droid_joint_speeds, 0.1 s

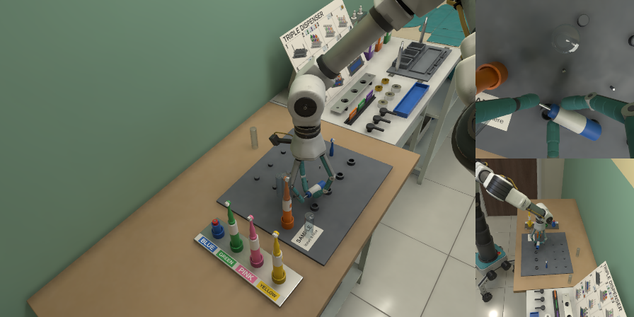R joints 46 114 -93 107 -80 46 -52, 175 -567 899, -3 6 -100, -77 -64 -1, 27, tips 0 -28 200, 15 6 197, -15 6 197. Torso joints 468. Base. Camera 283 50 1610, 8 -74 -67, -99 0 -11

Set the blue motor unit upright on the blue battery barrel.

[-0.04, 0.45, -0.23, 0.63, -0.52, -0.35, -0.41, 0.93, 0.000, 0.000, 0.000, 0.000, 0.000, 0.000, 0.000, 0.000, 0.000, -0.010, 0.000, 0.000, 0.00]
